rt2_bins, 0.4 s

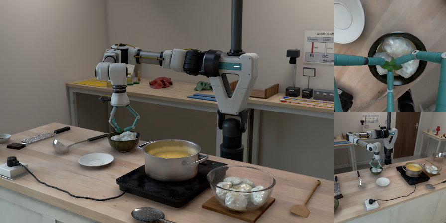R 429 -371 74, 0 0 -100, -100 -9 0, 25, tips 0 -19 166, 16 8 166, -18 10 167. Base. Camera 1867 720 646, -83 -49 -25, -51 86 -1

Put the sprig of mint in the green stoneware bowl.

0 118 128 116 128 128 128 240 128 128 128 128 128 128 128 128 128 128 128 128
